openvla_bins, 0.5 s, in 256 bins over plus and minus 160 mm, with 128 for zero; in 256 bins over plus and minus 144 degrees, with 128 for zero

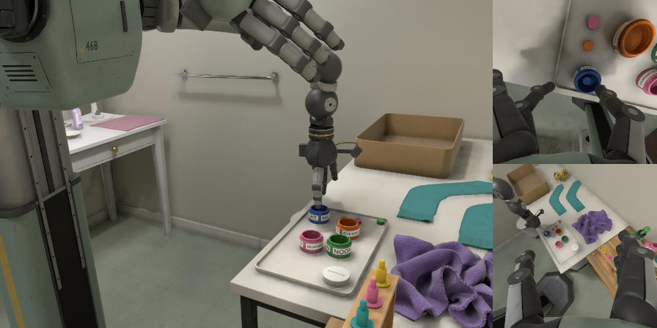R 47 -149 515, 65 47 60, 49 36 -80, 126, tips 0 -75 145, 23 74 147, 0 74 147, -23 74 147. L 187 78 1016, 5 95 31, -32 31 -90, 64, tips 0 42 145, 23 -103 129, 0 -40 146, -23 -103 129. Camera 473, -4 -94 -33

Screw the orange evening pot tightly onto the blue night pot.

128 128 127 128 128 128 255 128 128 128 128 128 128 128 128 128 128 128 128 122 132 114 128 128 128 130 128 128 128 128 128 128 128 128 128 128 128 128
